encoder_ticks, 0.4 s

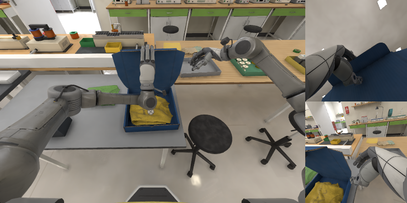R joints 45 58 -27 86 -94 55 -145, 704 -215 266, -1 67 -74, 100 0 0, 39, tips 14 23 134, 25 78 135, 7 78 135, -11 80 132. L joints 64 29 -88 83 -73 -97 118, 690 13 337, 97 3 26, 26 1 -97, 48, tips 13 -19 134, 25 -83 135, 7 -83 135, -11 -84 131. Torso joints 728. Base. Head 0 49. Camera 135 -2 623, 66 0 -75, 0 -100 0
2562,2705,1744,3023,983,2678,404,39,14,23,134,25,78,135,7,78,135,-11,80,132,2776,2380,1049,2994,1214,939,3386,48,13,-19,134,25,-83,135,7,-83,135,-11,-84,131,728,0,0,2048,2049,2602

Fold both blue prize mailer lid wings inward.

2562,2706,1744,3024,982,2678,404,40,14,24,134,25,79,135,7,78,135,-11,79,132,2775,2419,1079,3156,1330,977,3276,49,14,-18,134,24,-84,135,6,-83,135,-11,-84,131,728,0,0,2048,2049,2602
